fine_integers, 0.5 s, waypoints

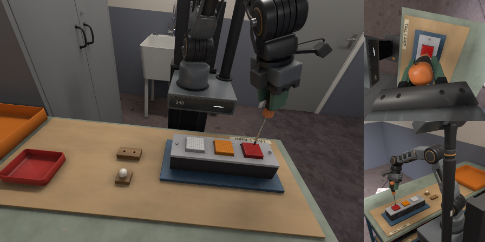R 471 183 263, -14 34 -93, 93 36 -1, 32. Base. Camera 880 -28 461, -81 0 -58, -7 99 8
47078,18256,26265,-15888,-23264,-2912,3238,0,0,0

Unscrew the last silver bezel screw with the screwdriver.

46473,9557,26322,-26579,-12512,-5022,124,-4,0,4
